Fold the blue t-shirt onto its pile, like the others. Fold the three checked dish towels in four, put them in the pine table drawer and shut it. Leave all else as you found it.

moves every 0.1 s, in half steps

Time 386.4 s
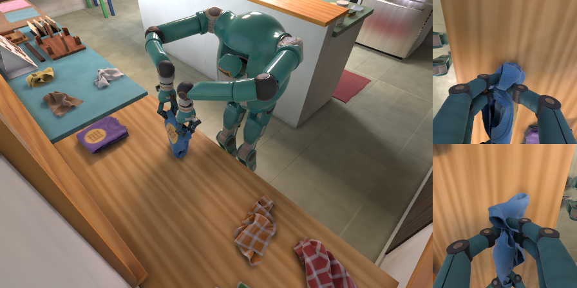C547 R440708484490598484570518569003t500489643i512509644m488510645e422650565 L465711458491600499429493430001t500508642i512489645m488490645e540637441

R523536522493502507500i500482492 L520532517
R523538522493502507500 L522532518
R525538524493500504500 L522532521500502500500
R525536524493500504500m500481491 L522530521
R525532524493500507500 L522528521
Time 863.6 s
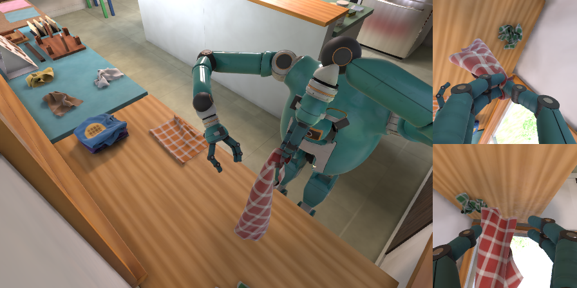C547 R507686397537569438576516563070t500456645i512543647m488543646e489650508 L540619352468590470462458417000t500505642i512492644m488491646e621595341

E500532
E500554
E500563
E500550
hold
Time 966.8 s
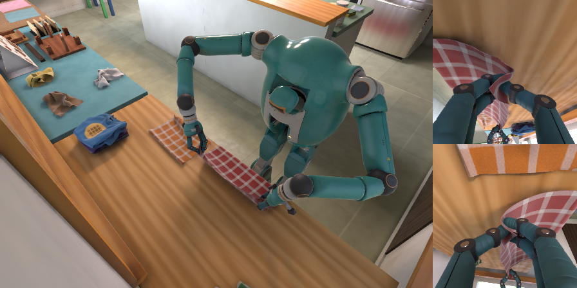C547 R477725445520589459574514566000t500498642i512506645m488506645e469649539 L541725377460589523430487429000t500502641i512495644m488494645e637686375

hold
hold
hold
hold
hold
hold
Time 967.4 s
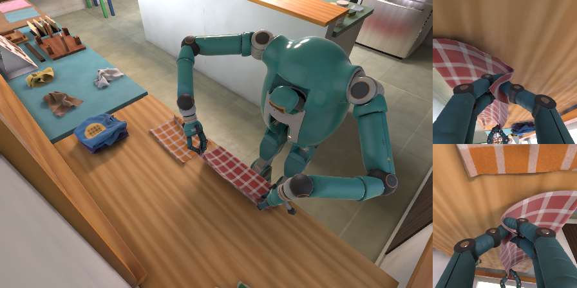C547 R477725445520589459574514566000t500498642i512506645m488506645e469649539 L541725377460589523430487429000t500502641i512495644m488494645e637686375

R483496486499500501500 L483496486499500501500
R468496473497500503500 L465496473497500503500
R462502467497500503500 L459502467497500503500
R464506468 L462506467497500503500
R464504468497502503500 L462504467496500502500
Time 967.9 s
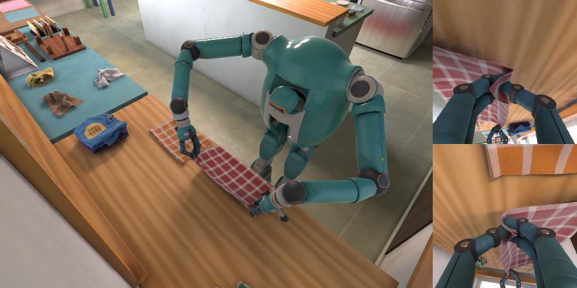C547 R468726437519588457574516565000t500498642i512506645m488506645e469651533 L533726370458588521431484430000t500502641i512495644m488494645e629685375

R465504467 L462504467496500502500
R465506467 L464504466
R464506466 L464504466499498501500
R464504466 L464504466
R464504466 L465506467
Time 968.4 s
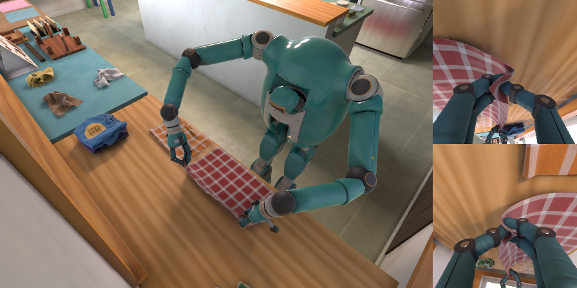C547 R459727428518588457574517565000t500498642i512506645m488506645e470655523 L523727360458588520431483429000t500502641i512495644m488494645e618683375

R464504466 L465504467
R465504467 L467502468
R478502479 L480502481
L493500493
hold
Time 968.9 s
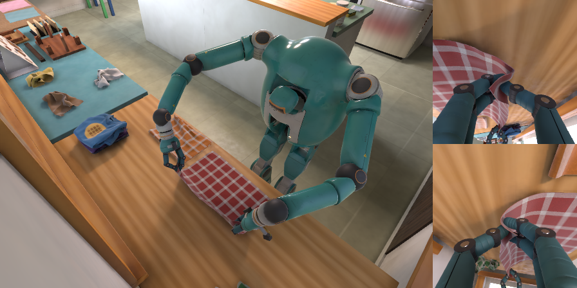C547 R453727423518588456574517565000t500498642i512506645m488506645e472658514 L517727355457588520431483429000t500502641i512495644m488494645e609679376

hold
hold
hold
R501502501 L500502500
R501504501 L500504500
R500504503 L501506501
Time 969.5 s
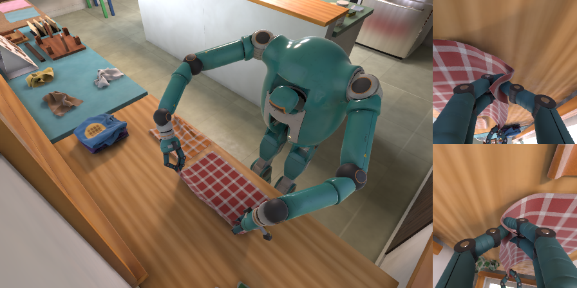C547 R453728423517588456574517565000t500498642i512506645m488506645e472658514 L517728355457588520431483429000t500502641i512495644m488494645e609680376

hold
R500500500 L500500500
hold
hold
hold
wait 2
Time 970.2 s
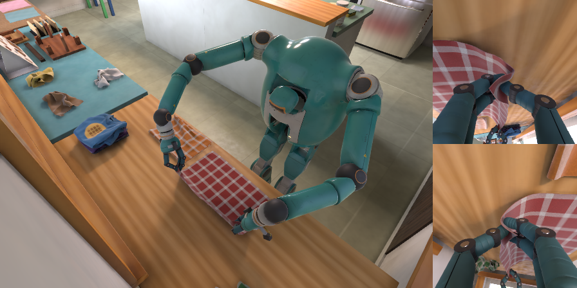C547 R453728423517588456574517565000t500498642i512506645m488506645e472658515 L517728355457588520431483429000t500502641i512495644m488494645e609680376

R509492508499500501500 L507492507
R520484516 L513484512497500500500
R525482521500500503500 L519482515
R525484521500500503500 L519484515497500500500
R525488521500500503500 L519488515
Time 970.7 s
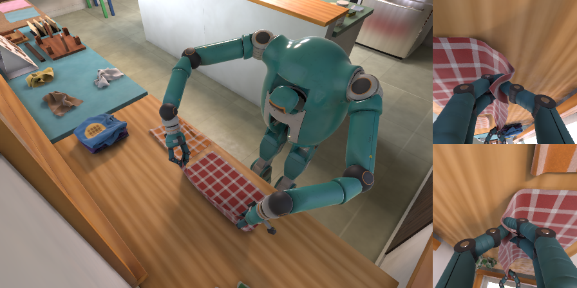C547 R458724428515588456574519564000t500498642i512506645m488506645e470654521 L521724359457589518431481430000t500502641i512495644m488494645e614680375

R523492522500500503500 L519490515499500501500
R523494522497500503500 L519494518497500503500
R526496522497500503500 L519496518496498502500
R526496522497502503500 L520498519496498502500
R526496522499502504500 L522498518497500503500e531514502
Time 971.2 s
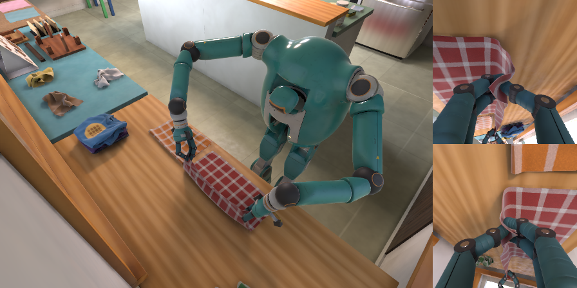C547 R465723434512588454574523563000t500498642i512506645m488506645e469651530 L526723363455588514433477430000t500502641i512495644m488494645e622682374

R526498522499500504500 L523498519497500503500e531514505
R528498523497500503500 L522498521497500503500
R526498525497500503500 L522496518497500503500
R529502525499500504500e501484523 L525502521496498502500
R528504523497502506500 L525504523494498503500
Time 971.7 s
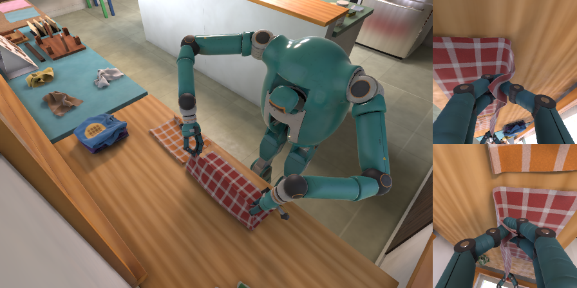C547 R472723440508587452573528562000t500498642i512506645m488506645e469647537 L532723369453588510434473430000t500502641i512495644m488494645e631685375

R529508525496502507500 L528508523493498504500
R532518527496502507500 L529516525493498504500
R530520526496502507500 L529520525493498504500
R530522526497502509500 L525524523493498504500
R526522525496502510500 L523524522493498504500
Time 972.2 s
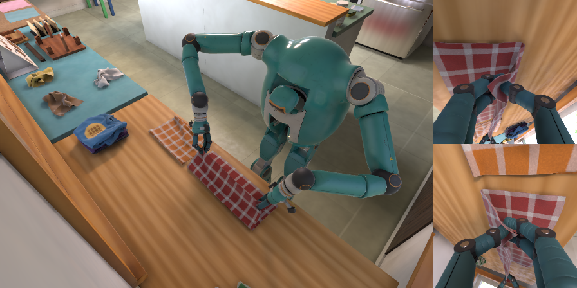C547 R480728447500586449572535559000t500498642i512506645m488506645e470648543 L540728375449586503437465431000t500502641i512495644m488494645e642688377

R523522522495502509500 L522522518490498505500
R523522519496502507500 L519522515490498505500m500519490
R520520516496504507500 L516522515493498504500
R517520514495504509500 L515522514493498504500i500518491
R517522514496502510500 L513520512493498504500
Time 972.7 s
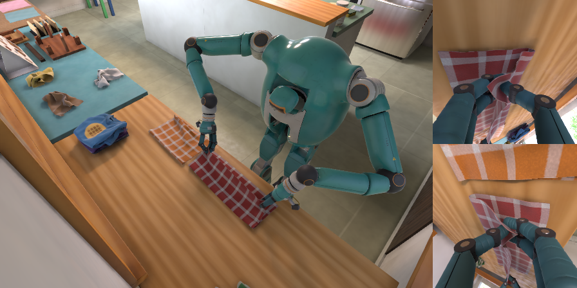C547 R486734452492583445571543556000t500498642i512506645m488506645e471655549 L544733379445584496440457433000t500502641i512495644m488494645e649692381

R515520514497502509500e504520507 L512520511493498504500
R507512507 L506512505494498503500
R501504501499500501500
L500500500
hold
hold
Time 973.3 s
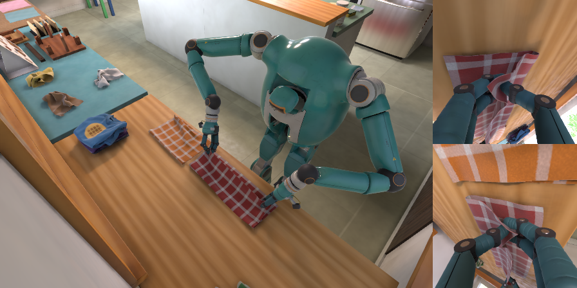C547 R487736453489582444570546555000t500498642i512506645m488506645e472658550 L545735380444583493441454433000t500502641i512495644m488494645e652694383

hold
R500498500 L501498501
R500496500
hold
hold
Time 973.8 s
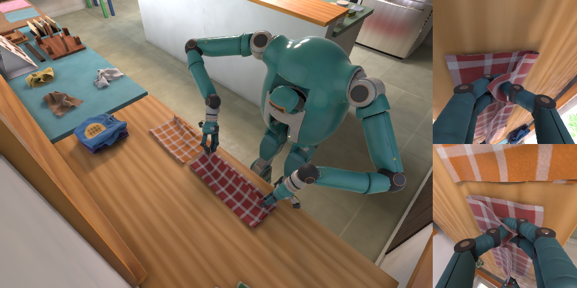C547 R487735453489582444570546555000t500498642i512506645m488506645e472657550 L546735380444583493441454433000t500502641i512495644m488494645e652694383

hold
hold
hold
hold
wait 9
R504506504499502504500 L509506505496498502500
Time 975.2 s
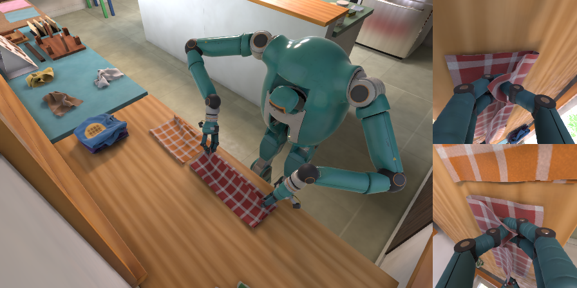C547 R487735453489582444570546555000t500498642i512506645m488506645e472657550 L546735380444583493441454433000t500502641i512495644m488494645e652694383

R509512508496502507500 L514512511493498504500
R513516510495502509500 L519516515492498506500
R512514508495502509500 L517514514492498506500
R510514507496504507500 L519516512492498503500
R510512507496504507500 L516514512492498503500
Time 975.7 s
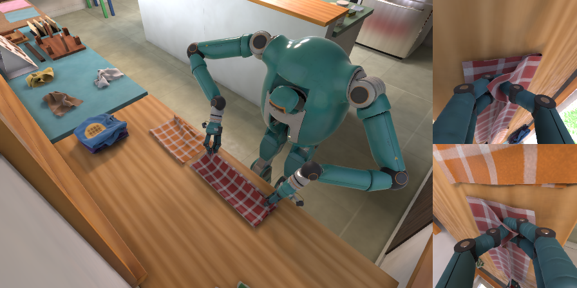C547 R490739455482579442568553551000t500498642i512506645m488506645e474664552 L550739383441579485444447436000t500501641i512495644m488494645e659697388

R506508505497502506500 L509508508494498503500
L503502503
hold
hold
hold
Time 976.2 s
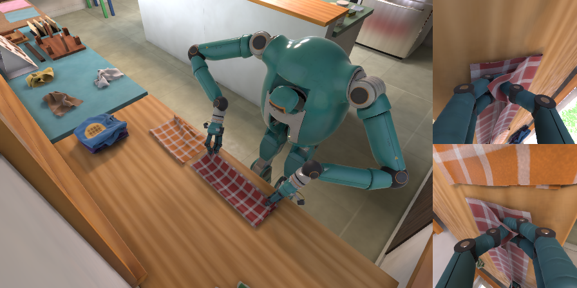C547 R490740455480578441567555550000t500498642i512506645m488506645e475666553 L551740384440578483446445437000t500501641i512495644m488494645e660698390

hold
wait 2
R501498501t500518489i500483491m500482491 L501498501t500483490i500516492m500517491
Rt500507496i500492496m500492496 Lt500494497i500506497m500508496
R501498501t500493502i500503500m500503500 L504498501t500508503i500496501m500497500
R501498501t500488503i500507501m500506501 Lt500513504i500492502m500493501
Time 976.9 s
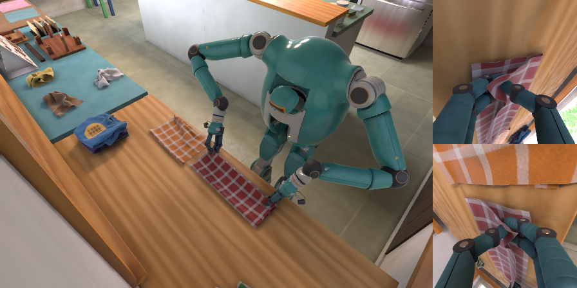C547 R491739456480578441567555550000t500495642i512508646m488508646e475666553 L552739385440578483446445437000t500505643i512492645m488492646e661698390

R501498501t500483504i500511501m500511501 L501498501501500501500t500517504i500489502m500489501
R501498501501498499500t500489503i500507501m500507501 L501498501t500510502i500493501m500493501
Rt500492501i500507501m500507501 L501498501t500508501i500493501m500493501
R500498500500500500500t500497500i500504500m500504500 Lt500503500i500496500m500496500
hold
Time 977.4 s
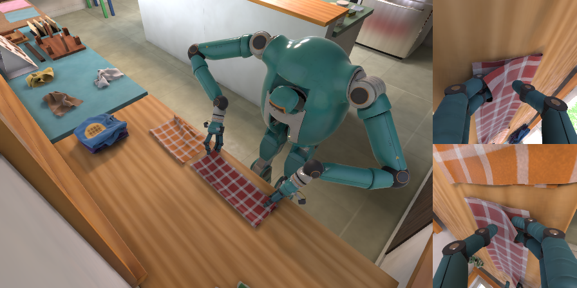C547 R491739456480578441566555551021t500480646i512519647m488519647e474665553 L552739385440578484446445436021t500520646i512481647m488481647e661698390

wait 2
R501500501
R504500504 L503498503501500499500
R504498507501500499500 L507498504
R507496513 L513496507501500499500
R512496517501500499500 L517496511501500499500
